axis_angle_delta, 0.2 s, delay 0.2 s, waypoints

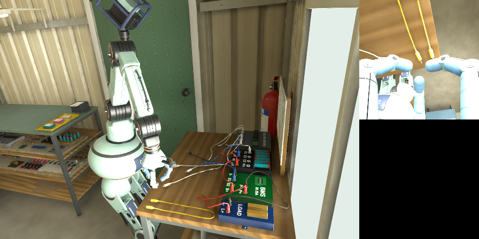R 329 -325 120, -1 2 -100, -73 -69 0, 24, tips 0 -20 133, 17 10 133, -18 10 132. Base. Camera 714 -1019 711, -33 86 -39, 94 32 -9

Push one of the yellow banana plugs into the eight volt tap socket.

position: -1.4 -1.5 -1.0; rotation: -0.09 -0.03 -1.00 13.8; thumb: 0.0 -0.1 0.0; index: 0.0 0.0 0.0; middle: -0.1 0.0 0.0
base: 0.0 0.1 0.0
